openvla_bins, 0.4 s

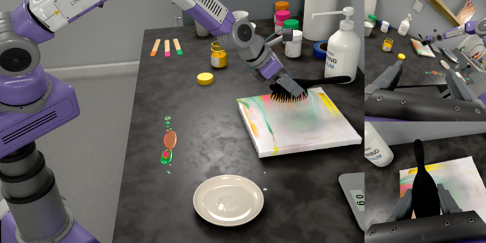R 294 -97 1142, 74 50 44, 11 56 -82, 52. L -289 -376 1350, 87 38 -33, -42 19 -89, 94. Camera 699, -9 -82 -57

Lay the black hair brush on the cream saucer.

128 126 127 128 128 128 115 128 128 128 128 128 128 255
